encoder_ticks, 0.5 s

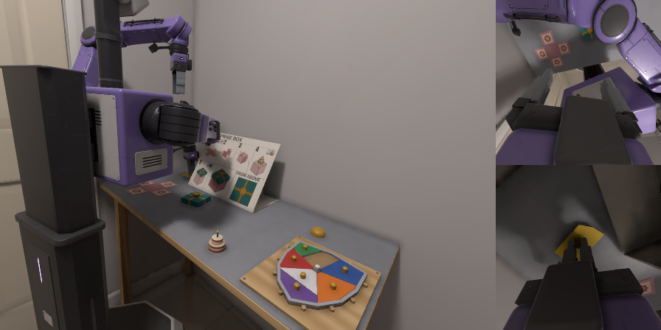R joints 82 -16 81 43 -69 -96 121, 548 120 33, 10 -6 -99, -52 -86 0, 11. L joints 154 15 79 95 10 -116 76, 295 -22 441, 0 0 -100, -61 -79 0, 94. Torso joints 687. Base. Camera -387 -677 399, 87 43 -24, 46 -88 8
2980,1863,2972,2539,1267,956,3429,11,3806,2224,2946,3130,2167,731,2915,94,687,0,0,2048

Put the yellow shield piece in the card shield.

3122,1888,3069,2592,1412,766,3523,0,3806,2224,2946,3129,2168,729,2915,94,686,0,0,2048
